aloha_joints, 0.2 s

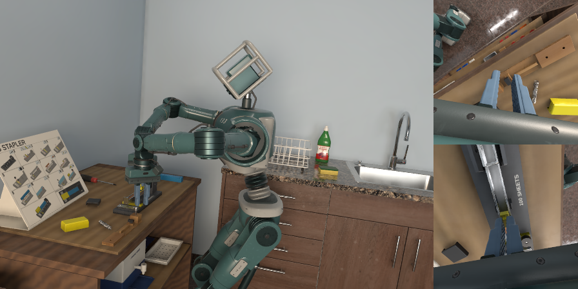R joints 100 9 -110 90 -79 72 2, 437 16 95, 0 1 -100, -97 26 0, 5. L joints 110 67 -116 118 -87 79 -12, 393 298 118, 0 0 -100, 87 49 0, 20. Torso joints 386. Base. Camera 218 1540 577, -5 -98 -19, -100 4 9
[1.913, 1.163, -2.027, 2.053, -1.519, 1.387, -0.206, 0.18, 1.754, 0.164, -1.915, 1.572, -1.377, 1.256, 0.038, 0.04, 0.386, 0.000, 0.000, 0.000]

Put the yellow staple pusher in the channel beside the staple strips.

[1.913, 1.163, -2.027, 2.053, -1.519, 1.387, -0.206, 0.18, 1.739, 0.158, -1.924, 1.562, -1.389, 1.244, 0.042, 0.00, 0.386, 0.000, 0.000, 0.000]
